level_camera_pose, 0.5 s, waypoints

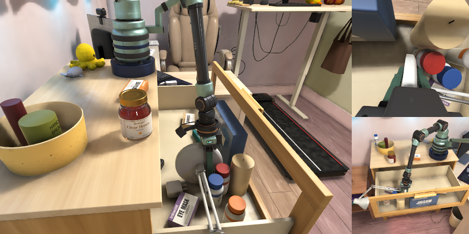R 113 497 471, 11 99 -13, 2 -13 -99, 32. Camera 561, 0 53 85, 100 -1 0
R528624368511599487502487401032

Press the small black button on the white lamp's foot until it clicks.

R528621368511599487502487401032
